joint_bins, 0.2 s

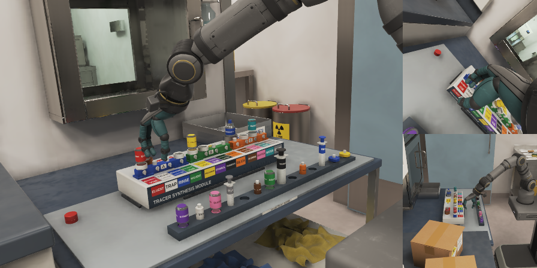R joints -27 26 -1 93 -28 28 43, 552 215 930, 0 0 -100, 100 8 0, 35, tips 12 15 104, 20 63 105, 5 63 105. Torso joints 500. Base. Camera -69 567 1145, 77 -59 -25, -62 -78 -7

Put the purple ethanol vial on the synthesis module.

97 120 107 160 101 116 176 109 128 128 128 128 128 128 128 128 128 128 128 128 128
